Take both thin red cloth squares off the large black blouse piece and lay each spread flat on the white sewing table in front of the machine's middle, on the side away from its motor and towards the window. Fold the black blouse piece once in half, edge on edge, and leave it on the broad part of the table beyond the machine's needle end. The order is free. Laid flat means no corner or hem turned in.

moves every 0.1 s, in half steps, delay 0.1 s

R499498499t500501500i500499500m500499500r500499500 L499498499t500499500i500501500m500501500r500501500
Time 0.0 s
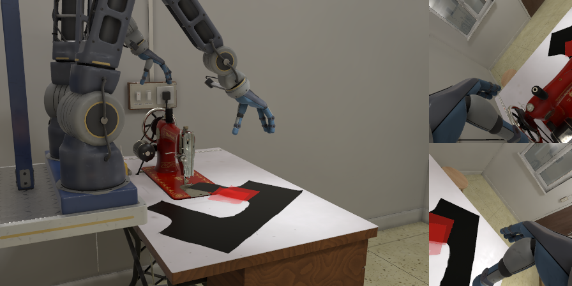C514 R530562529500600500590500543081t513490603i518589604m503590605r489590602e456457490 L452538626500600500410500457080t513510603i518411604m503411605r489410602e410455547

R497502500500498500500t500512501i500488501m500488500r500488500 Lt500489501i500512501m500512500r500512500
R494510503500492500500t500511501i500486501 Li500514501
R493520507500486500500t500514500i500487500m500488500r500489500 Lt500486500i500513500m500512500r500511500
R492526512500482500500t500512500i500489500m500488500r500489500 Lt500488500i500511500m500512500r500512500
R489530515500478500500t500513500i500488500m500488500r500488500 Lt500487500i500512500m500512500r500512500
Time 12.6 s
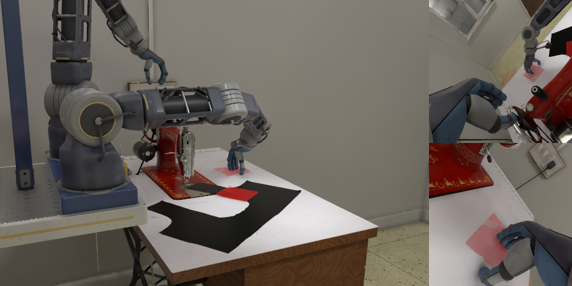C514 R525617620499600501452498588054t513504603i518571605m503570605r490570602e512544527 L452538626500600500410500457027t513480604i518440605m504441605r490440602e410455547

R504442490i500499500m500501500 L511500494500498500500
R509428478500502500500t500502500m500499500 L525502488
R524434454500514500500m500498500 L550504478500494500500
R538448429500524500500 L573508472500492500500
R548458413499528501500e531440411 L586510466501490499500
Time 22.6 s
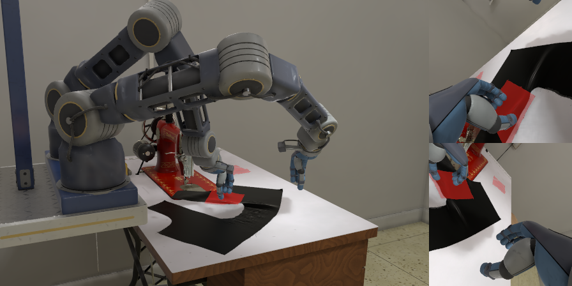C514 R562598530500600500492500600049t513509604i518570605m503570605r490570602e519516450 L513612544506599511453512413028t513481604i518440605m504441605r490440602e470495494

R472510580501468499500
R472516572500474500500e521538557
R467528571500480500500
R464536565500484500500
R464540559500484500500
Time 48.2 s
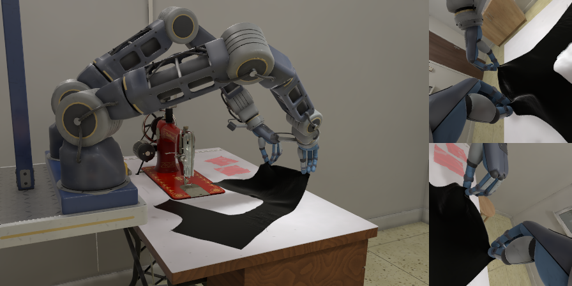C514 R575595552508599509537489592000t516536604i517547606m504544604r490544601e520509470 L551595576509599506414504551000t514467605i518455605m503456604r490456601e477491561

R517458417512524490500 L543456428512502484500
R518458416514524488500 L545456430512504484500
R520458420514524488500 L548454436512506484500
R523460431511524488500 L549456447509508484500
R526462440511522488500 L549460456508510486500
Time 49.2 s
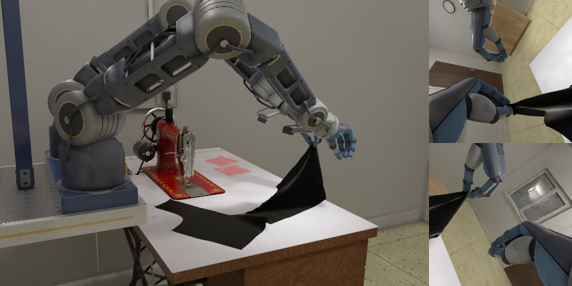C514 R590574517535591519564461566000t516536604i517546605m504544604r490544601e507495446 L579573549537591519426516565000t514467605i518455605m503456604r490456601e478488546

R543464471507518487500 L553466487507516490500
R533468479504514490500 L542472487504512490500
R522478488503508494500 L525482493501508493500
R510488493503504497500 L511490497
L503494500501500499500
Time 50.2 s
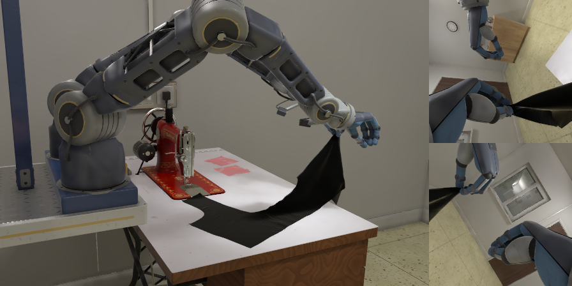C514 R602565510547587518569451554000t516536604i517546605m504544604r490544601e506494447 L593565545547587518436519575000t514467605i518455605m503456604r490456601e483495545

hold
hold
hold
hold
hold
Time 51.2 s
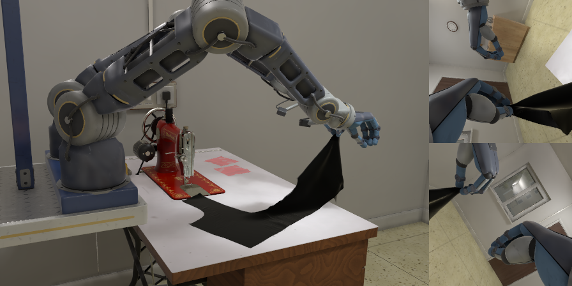C514 R601565510547587518569451554000t516536604i517546605m504544604r490544601e506494447 L593565545547587518436519575000t514467605i518455605m503456604r490456601e483495545

hold
hold
hold
hold
hold
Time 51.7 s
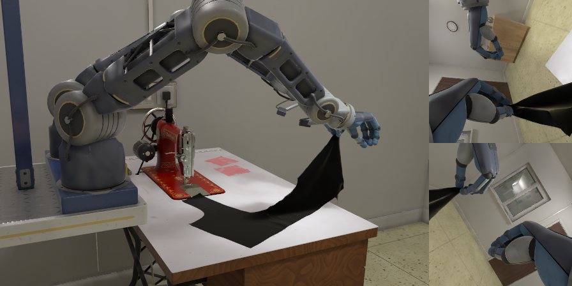C514 R601565510547587518569451554000t516536604i517546605m504544604r490544601e506494447 L593565545547587518436519575000t514467605i518455605m503456604r490456601e483495545

hold
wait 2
R497498500t499499500i501500500m500503501r499503502
R487504499499498501500t496484500i500512500m500513501r500512501
R474512495496494504500t497480500i500515500m500518501r500516501
R454524490492486509500i500514500m500515500
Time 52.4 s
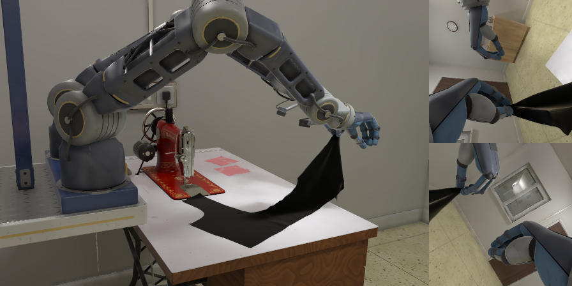C514 R601566510546587518569452555002t515533604i518548605m504548605r489548602e506494447 L593565545547587518436519575000t514467605i518455605m503456604r490456601e483495545

R434536488489480515500i500508500r500510500
R422544487487478518500
R415548486485476519500
R410550485485474519500r500501500
R410550485485474519500
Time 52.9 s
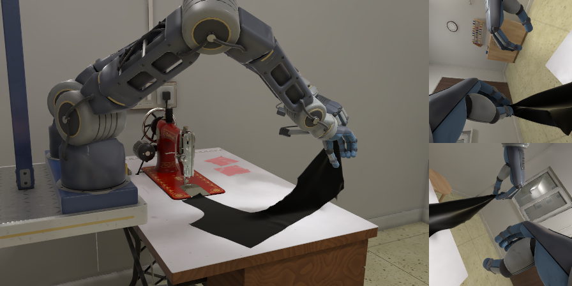C514 R583576507531594515563467571034t513516604i518563605m504562605r490563602e502494438 L593565545547587518436519575000t514467605i518455605m503456604r490456601e483495545

R412550486487476520500
R412550486485476522500
R412552486484474520500
R413550488485474519500
R423548489488478516500
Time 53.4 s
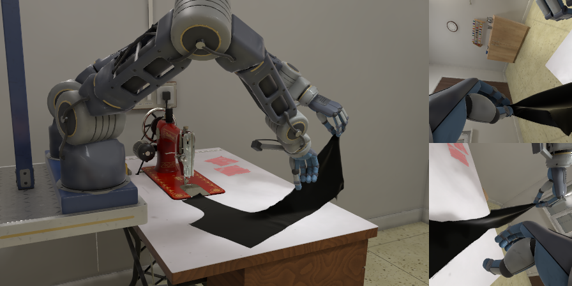C514 R559591503511599507548489587034t513516604i518563605m504563605r490563602e499497431 L593565545547587518436519575000t514467605i518455605m503456604r490456601e483495545

R436546493489482515500
R445554498
R451562503
R461556504
R472544504
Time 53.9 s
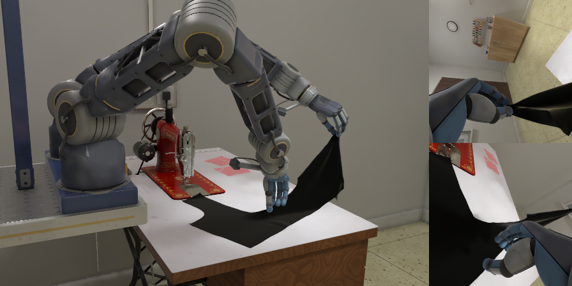C514 R542606501500600500537500593034t513516604i518563605m504563605r490563602e501500431 L593565545547587518436519575000t514467605i518455605m503456604r490456601e483495545

R485534502
R493526502
R497522500
R497518500
R497510500500498500500
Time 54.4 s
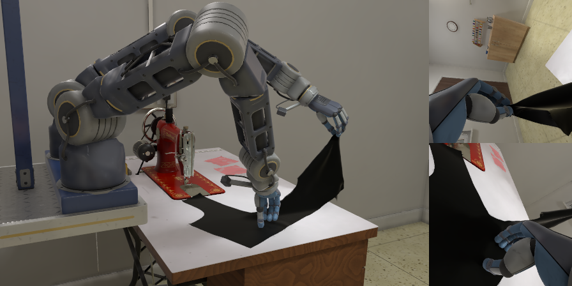C514 R538616502500600500537500593034t513516604i518563605m504563605r490563602e506504434 L593565545547587518436519575000t514467605i518455605m503456604r490456601e483495545

hold
R487502496500498500500 L489498500500496503500
R474502493500494500500 L476498500499492504500
R461502486500490500500 L460496499499486507500
R455502483500488500500t500499501 L448496501499482510500e472462474
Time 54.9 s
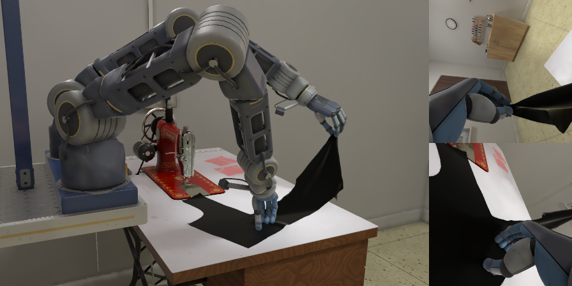C514 R535617501500600500535499594034t513517604i518563605m504563605r490563602e506505433 L590565546545587519434518573000t514467605i518455605m503456604r490456601e482493544

R451502482499488501500 L442496501499478513500e469460469
R450502481499488501500 L441498502499478513500
R450502481500488500500 L442496504499478513500
R453498483500488500500t501497500 L442498504499478513500
R464480489500490500500t502497500 L445504509501476514500
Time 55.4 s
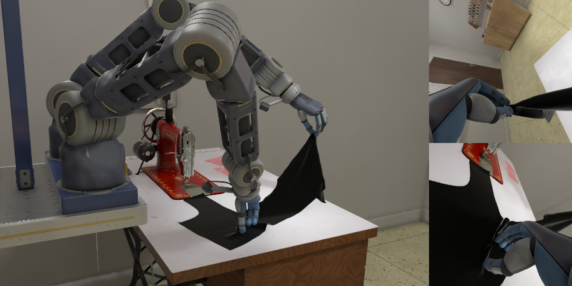C514 R524617497500600500524500597033t511517605i518563605m504563605r490563602e501504427 L576565546531592525420511558000t514467605i518455605m503456604r490456601e473483538

R483456495 L448512520499476516500
R509438511t501500500 L452524537492488514500
R531436526t500501500 L458536554486502515500
R554448545500504500500 L469546566485510513500
R573462557500506500500 L477548566483510512500e529532551
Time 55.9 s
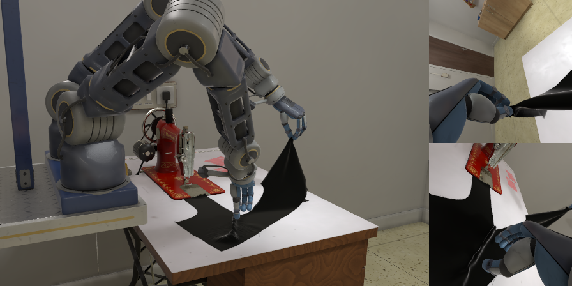C514 R522606498500600500520500598035t513515605i518563605m504563605r490563602e495498424 L562571554515596524412502547000t514467605i518455604m503456604r490456601e470479537

R579470565500506500500 L477550566485506510500
R579472565500506500500 L474552563486504509500
R576474565500506500500 L470552562486502509500
R575476569501504499500 L465552558488502508500
R569480575501504499500 L464552551489500506500
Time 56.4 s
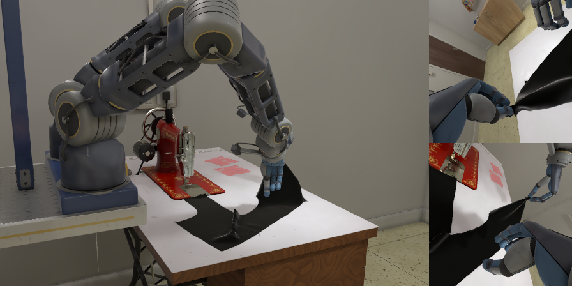C514 R543597515500600500526500597035t513516605i518563605m504563605r490563602e504498437 L555585571506599510414500552000t514467605i518455604m503456604r490456601e477488552

R564486581500504500500 L464554548490500505500
R556496587500504500500 L463554542493500505500
R549502592 L463554537493500505500e510532534
R539508596 L469550528
R532512598 L474546522499500501500
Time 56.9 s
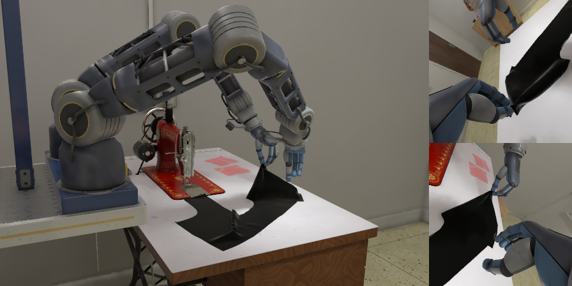C514 R560595537499600500528500596035t513516605i518563605m504563605r490563602e515504457 L546600583501600501415500552000t514467605i518455604m503456604r490456601e479496564

R526512592 L478542518499500501500
R523510581 L481542515
R518508557 L485536510
R510506536 L489526506
R503502517 L493514502
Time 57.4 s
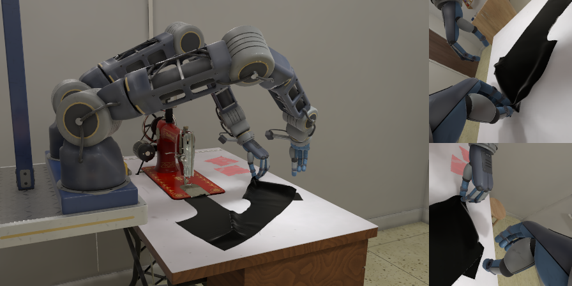C514 R568599560499600500528500596035t513516605i518563605m504563605r490563602e521512477 L541612588500600500415500552000t514467605i518455604m503456604r490456601e481503570

R499498504
hold
hold
R499502499500504500500t500495500i500505500m500505501r500505500
R497506500500508500500 L497496500
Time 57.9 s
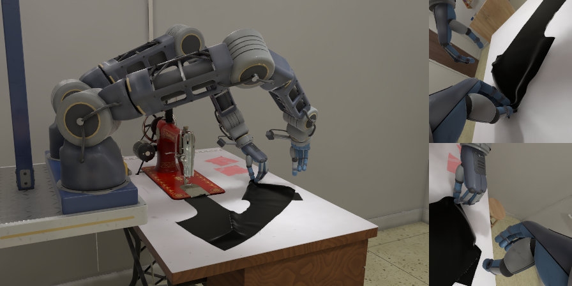C514 R569599562500600500529500596035t513515605i518563605m504563605r490564602e522513479 L540614588500600500415500552000t514467605i518455604m503456604r490456601e481504571

R493512505500516500500m500504500
R492516506499524499500
R490522507499530499500
R490524507500532500500
R492524506500532500500
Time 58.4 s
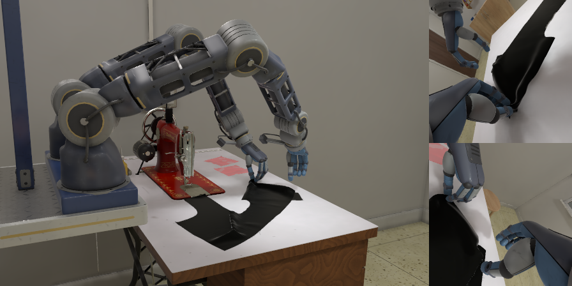C514 R567604564500600500547500588044t513511605i518568605m504567605r490568602e519507488 L540614588500600500415500552000t514467605i518455604m503456604r490456601e481504571

R493520505500528500500
R496518504500520500500
R497518503499512499500
R497522500
R497524500 L499498499
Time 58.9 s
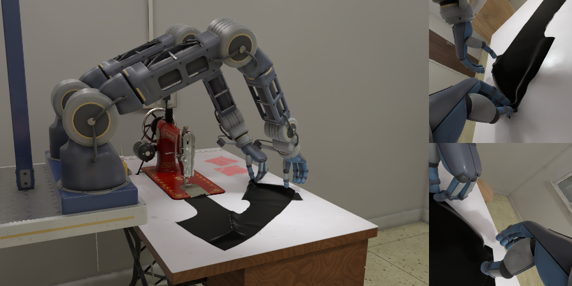C514 R566610565500600499563501577044t513511605i518568605m504567605r490568602e513504502 L540614588500600500415500552000t514467605i518455604m503456604r490456601e481504571

R499524499
R497520500
R499512499
hold
hold
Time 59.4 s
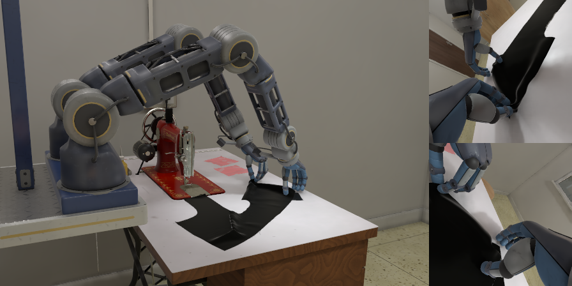C514 R566615565500600499563501577044t513511605i518568605m504567605r490568602e514507504 L540614588500600500415500552000t514467605i518455604m503456604r490456601e481504571

hold
Rt501513500i500490500m500491501r500490500
Rt501519500i501493501m499493502r498492502
Rt501519500i501493501m499492502r498492501
Rt501514499i500493501m500491500r499491500
Rt501508499i500492500m500489498r501490499
Ri499491499m500489497r501490499
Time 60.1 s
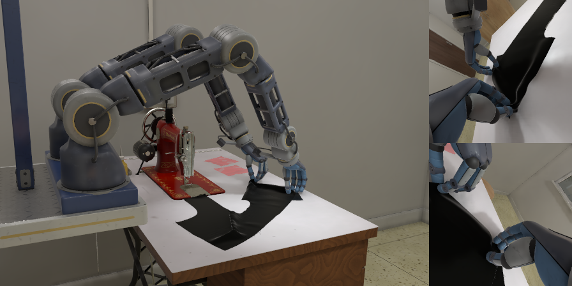C514 R566615565500600499563501577016t514530605i519559607m503558607r488558603e514507504 L540614588500600500415500552000t514467605i518455604m503456604r490456601e481504571

Ri499489498m500490498r502490498
Ri499491498
hold
Ri500497499
hold
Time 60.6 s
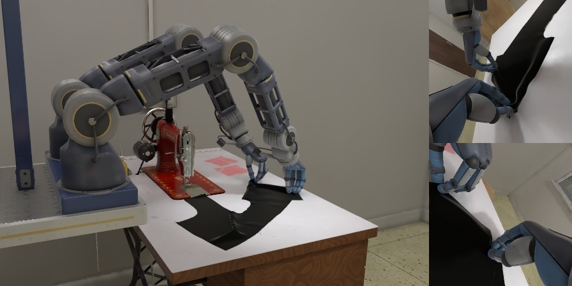C514 R566615565500600499563501577000t515533604i517545605m503544604r490544601e514507504 L540614588500600500415500552000t514467605i518455604m503456604r490456601e481504571

hold
R497484500 L500486500
R497468500 L503472497
R503448500 L511452494
R510438498 L518442492
R513444495 L517448494e498478476
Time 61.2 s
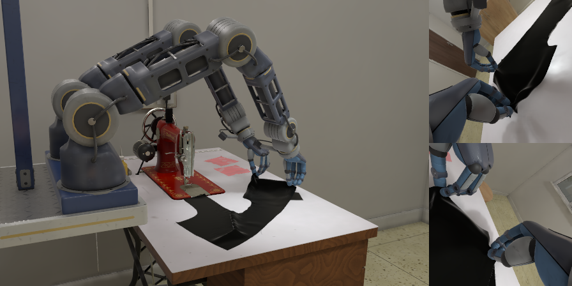C514 R567608565500600499563500577000t515533604i518545605m503544604r490544601e513504503 L542607588500600500415500552000t514467605i518455604m503456604r490456601e480501570

R508460497 L513466495
R506478497 L506482497
hold
hold
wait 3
R500494489501502499500 L505492488503500497500
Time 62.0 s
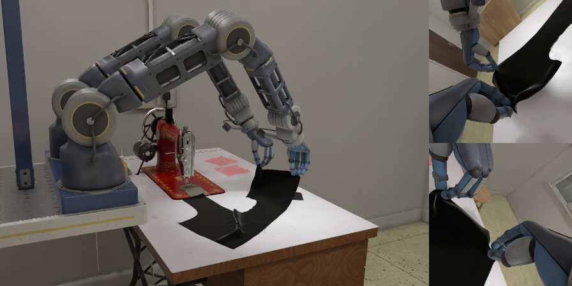C514 R569601564500600499563501577000t515533604i518545605m503544604r490544601e512499499 L544601587500600500415500552000t514467605i518455604m503456604r490456601e479497566

R505486474504504496500 L513484477505502494500
R511474453507506493500 L524472457507504490500
R515466437510508490500 L535464442509506487500
R516462427512510487500 L541458432511506485500
R517460423512512487500 L543458430511506485500
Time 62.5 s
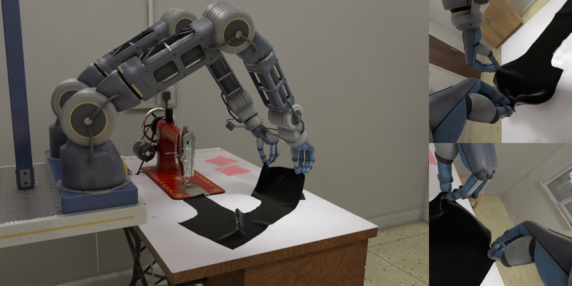C514 R571596555505600504567494574000t515533604i518545605m503544604r490544601e511495492 L549596579507600505416503554000t514467605i518455604m503456604r490456601e478493561

R518458424512512487500 L541456429511506485500e494478456
R518460424512512487500 L541458429512506484500e495482455
R520460423514512485500 L546456433513506482500
R521458424512512484500e484480447 L547456437512506484500
R524460433511512485500e484484458 L548458449509508484500
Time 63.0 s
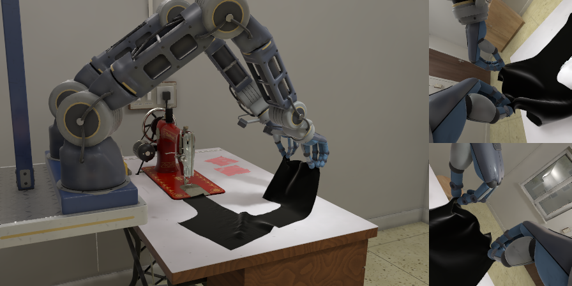C514 R577586535519597514572476565000t515533604i518545605m503544604r490544601e507487475 L562585560521597515420508560000t514467605i518455604m503456604r490456601e476487550

R528462444511510485500 L547464461508508486500
R534462455508510486500 L548466468505510488500
R537462460504510487500 L550464473504510490500
R541462467502510489500 L552464480504510487500
R543462471504510487500 L553464484504512487500
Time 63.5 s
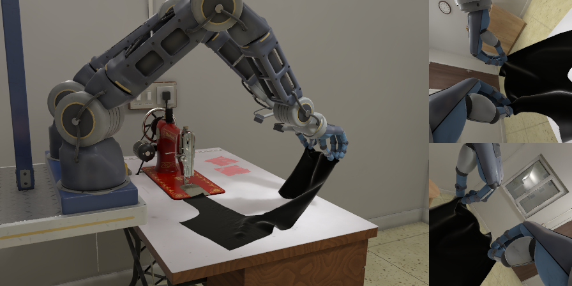C514 R586576521533592519574462555000t515533604i518545605m503544604r490544601e503484466 L576575550534592519427513567000t514467605i518455604m503456604r490456601e478488545

R544462476502510486500 L556466487504512487500
R543464477502508486500 L553468487504510487500
R533470485502506489500 L542474490502508491500
R522480488501506493500 L528478493503506494500
R511488494 L513488495
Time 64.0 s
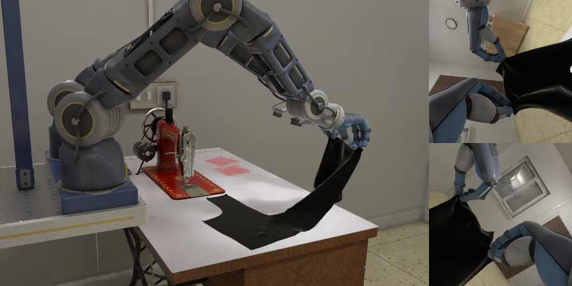C514 R598567514545587518573452548000t515533604i518545605m503544604r490544601e503484465 L591567546545587518435518574000t514467605i518455604m503456604r490456601e483494544

R501494499501500499500
R497498500
L499498501
hold
hold
